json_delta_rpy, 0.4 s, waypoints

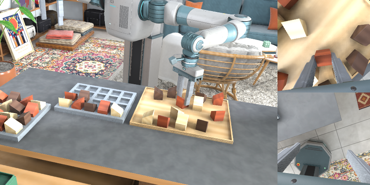R 514 -93 257, 0 0 -100, 0 -100 0, 128. L 372 622 39, 0 0 -100, -24 -97 0, 39. Base. Camera 1329 1114 620, -70 -54 -47, -64 77 7

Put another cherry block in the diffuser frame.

{"right": {"position": {"x": -0.1, "y": 0.2, "z": 0.1}}, "left": {"position": {"x": 0.5, "y": -0.2, "z": 29.9}, "grip": 0.21}, "base": {"forward": 0.0, "left": -0.2, "turn_left": 0.0}}
